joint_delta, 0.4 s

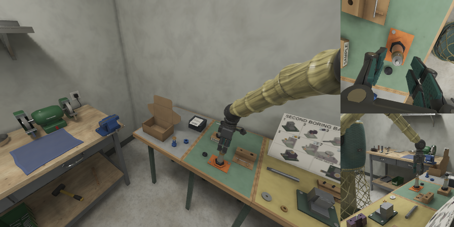R joints 130 -13 27 85 -18 -45 129, 770 140 153, 0 0 -100, -100 -1 0, 52. Torso joints 732. Camera 123 53 724, 69 51 -52, 59 -81 0

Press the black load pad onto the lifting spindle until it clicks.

R451485556431433455302500 T499
